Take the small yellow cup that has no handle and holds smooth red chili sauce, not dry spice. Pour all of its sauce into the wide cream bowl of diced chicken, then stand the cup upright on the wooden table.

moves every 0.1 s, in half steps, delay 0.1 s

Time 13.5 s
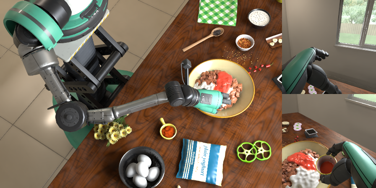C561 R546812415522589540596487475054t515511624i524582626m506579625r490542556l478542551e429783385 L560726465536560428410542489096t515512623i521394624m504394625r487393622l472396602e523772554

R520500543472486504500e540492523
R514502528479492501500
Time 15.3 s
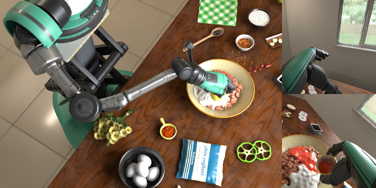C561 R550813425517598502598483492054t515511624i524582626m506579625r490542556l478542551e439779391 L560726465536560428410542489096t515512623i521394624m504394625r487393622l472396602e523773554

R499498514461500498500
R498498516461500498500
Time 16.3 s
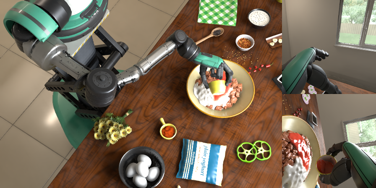C561 R550812430523577440597476507054t515511624i524582626m506579625r490542556l478542551e454762399 L560726465536560428410542489096t515512623i521394624m504394625r487393622l472396602e523773554

R498502516461500498500e535466550
R498502516461500498500
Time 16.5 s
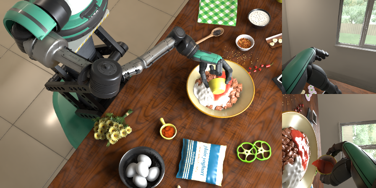C561 R550811431524564427596476511054t515511624i524582626m506579625r490542556l478542551e458757404 L560726465536560428410542489096t515512623i521394624m504394625r487393622l472396602e523772554

R498504516464500497500
R498502516466500499500e523494548
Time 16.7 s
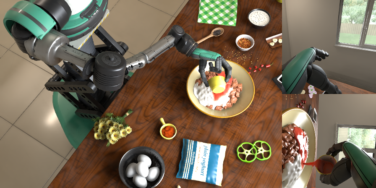C561 R549811432525556421596477514054t515511624i524582626m506579625r490542556l478542551e460755409 L560726466536559428410542489096t515512623i521394624m504394625r487393622l472396602e523772554

R497498513467500497500e522488547
R499494512471500498500e518490542
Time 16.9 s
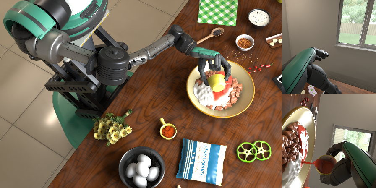C561 R549811434525543413596478517054t515511624i524582626m506579625r490542556l478542551e463755414 L560726465536560428410542489096t515512623i521394624m504394625r487393622l472396602e523772554

R500496510476500499500e513496535
R499496507480500500500e511496531
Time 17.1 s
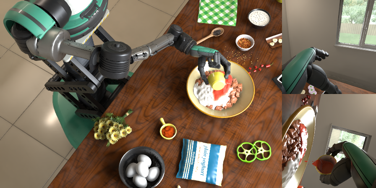C561 R549811435526534410596479519054t515511624i524582626m506579625r490542556l478542551e465753418 L560726466536560428410542489096t515512623i521394624m504394625r487393622l472396602e523773554

R498498506484500498500
R499498504487500497500
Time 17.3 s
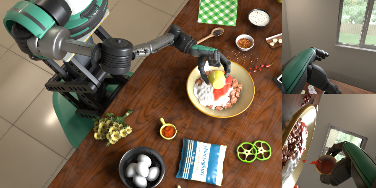C561 R549810435526527407596480521054t515511624i524582626m506579625r490542556l478542551e466753421 L560726465536559428410542489096t515512623i521394624m504394625r487393622l472396602e523772554

R499498504488500499500
R499498504492500501500
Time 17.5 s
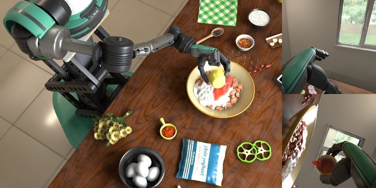C561 R549810435526524406596480521054t515511624i524582626m506579625r490542556l478542551e466753423 L560726465536560428410542489096t515512623i521394624m504394625r487393622l472396602e523773554

R499498502493500499500
R499498502t500515498i499492499r500501500
